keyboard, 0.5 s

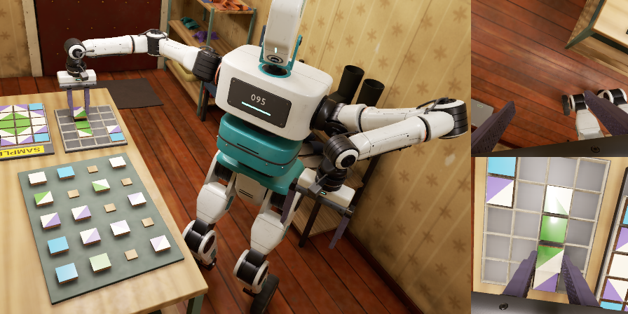R -456 923 1370, 1 100 0, -89 0 -45, 45. L 325 755 728, 0 100 0, -87 0 49, 128. Base. Camera 971, 11 60 79, 98 -17 0

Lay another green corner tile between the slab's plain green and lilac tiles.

R> d1 f11 w1 x10
